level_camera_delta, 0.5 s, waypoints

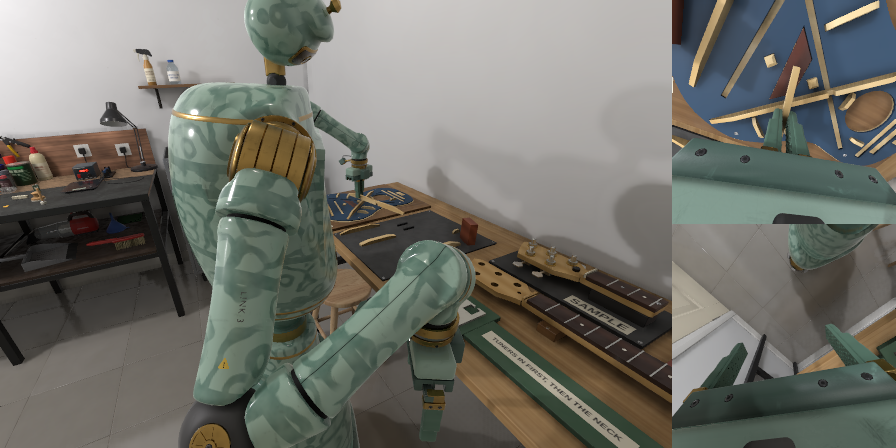R 111 426 313, -1 100 1, 8 -1 100, 110. L 83 443 1236, 0 100 0, 78 0 63, 7. Base. Camera 511, -2 42 91, 100 4 0

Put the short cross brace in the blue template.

R500500500 L441502573500449501493 B500500500
